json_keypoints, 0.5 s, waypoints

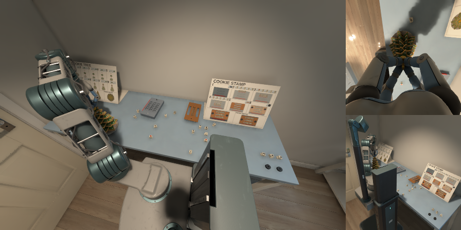R 519 -277 228, 1 0 -100, -71 -70 0, 7, tips 0 -14 154, 12 0 155, 0 12 155, -13 0 155. Base. Head -78 50. Camera -44 88 703, 13 -63 -77, -98 -21 0
{"arm": {"points": [517.9, -276.6, 347.8, 528.1, -267.7, 227.8, 509.2, -286.5, 227.8], "thumb": [0.0, -13.7, 154.5], "index": [11.9, 0.0, 154.7], "middle": [0.0, 12.0, 155.4], "ring": [-13.5, 0.0, 155.3]}, "base": [0.0, 0.0, 0.000], "head": [-1.360, 0.872]}

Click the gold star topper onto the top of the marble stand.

{"arm": {"points": [518.1, -276.3, 359.7, 525.2, -269.4, 239.7, 511.0, -283.5, 239.7], "thumb": [-1.0, 3.3, 144.5], "index": [-16.3, 1.0, 134.9], "middle": [-3.0, -19.0, 131.4], "ring": [17.9, 1.0, 132.8]}}
